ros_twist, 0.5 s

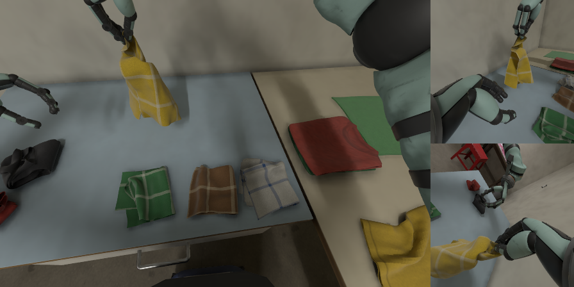R 576 120 414, 27 0 -96, 1 100 0, 0, tips 13 39 102, 18 44 105, 3 41 103. L 487 290 317, -24 -60 -77, -93 37 0, 27, tips 13 -19 105, 18 -59 106, 4 -59 105. Base. Head -5 38. Camera 228 -6 566, 57 -7 -82, -8 -100 3

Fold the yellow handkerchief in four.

right_twist: {linear: {x: -0.071, y: -0.025, z: 0.107}, angular: {x: 0.01, y: 0.27, z: 0.00}}
right_gripper: {position: 0.000}
right_thumb: {thumb_x: 0.001, thumb_y: 0.003, thumb_z: -0.001}
right_index: {index_x: 0.000, index_y: 0.000, index_z: 0.000}
right_middle: {middle_x: 0.000, middle_y: 0.000, middle_z: 0.000}
left_twist: {linear: {x: 0.000, y: 0.000, z: 0.000}, angular: {x: 0.00, y: 0.00, z: 0.00}}
left_gripper: {position: 0.027}
left_thumb: {thumb_x: 0.000, thumb_y: 0.000, thumb_z: 0.000}
left_index: {index_x: 0.000, index_y: 0.000, index_z: 0.000}
left_middle: {middle_x: 0.000, middle_y: 0.000, middle_z: 0.000}
cmd_vel: {linear: {x: 0.000, y: 0.000}, angular: {z: 0.000}}
head: {pan: 0.00, tilt: 0.00}
